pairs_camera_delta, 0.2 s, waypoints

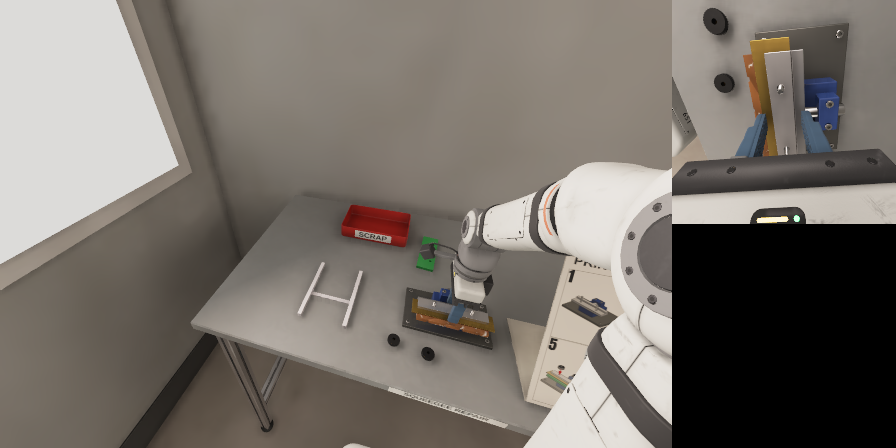R 264 190 603, -1 80 60, 29 -57 77, 41. Camera 590, 0 -80 -60

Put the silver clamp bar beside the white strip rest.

position x=+0 y=-10 z=-7 grip=-22
